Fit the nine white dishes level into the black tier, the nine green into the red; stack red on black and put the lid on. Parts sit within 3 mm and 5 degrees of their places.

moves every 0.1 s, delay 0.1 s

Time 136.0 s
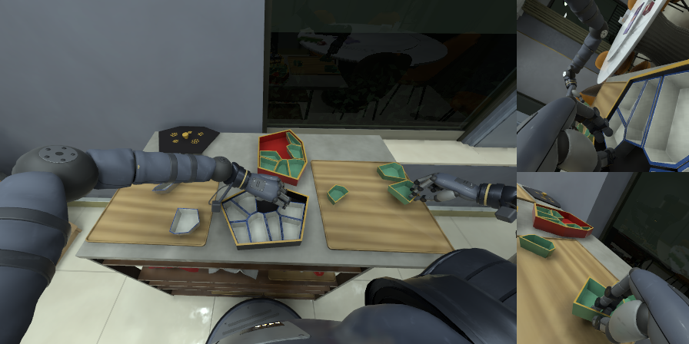C550 R628624330467593518455468583000t514539624i524552626m506553625r490540559l479540553e621599235 L516627323553584516421541546014t515467624i524439625m507439626r490459565l479460558e418555291 E484549

R478486527500510500500 L482486501500489501500r500501501l500501501
R471494534500512500500r500501499l500501499 L475492503500485501500
R467497539501514500500 L471497503501482501500
R465499539501516500500 L471500503501481501500
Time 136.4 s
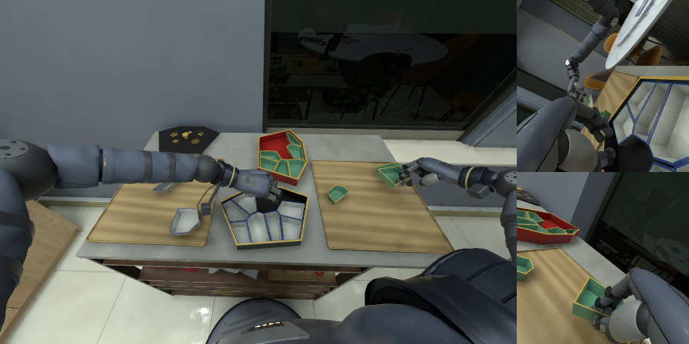C550 R617620344471593523470469590000t514539624i524552626m506553625r490541557l478541552e620600238 L506623325546584528412539528014t515467624i524439625m507439626r490460566l478461559e406551285 E484549

R464500538501516500500r499501499l500500499 L471500503500482501500
R464500537500516500500 L471499503499482501500
R464500536500516500500 L471500503500481501500
R463500534501515500500 L471500504500481501500
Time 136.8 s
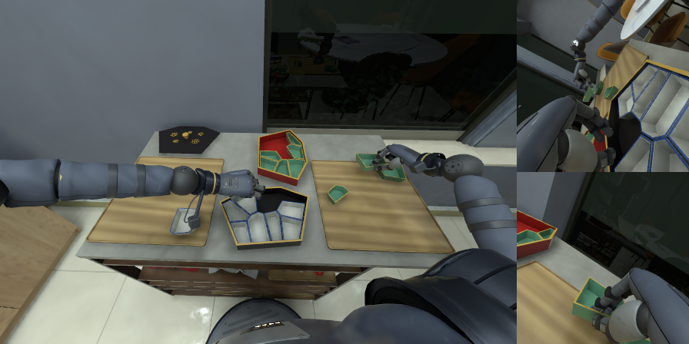C550 R602621360477593528492469595000t514539624i524552626m506553625r490542556l478541551e620600247 L493623327535585539407538502014t515467624i524439625m507439626r490460566l478461559e393552277 E484549

R463499532501515500500 L471500504500482501500
R463499531501516499500 L471500504500482502500
R463500530501516499500 L472500504499481502500
R462500529501516500500 L472499504499481501500
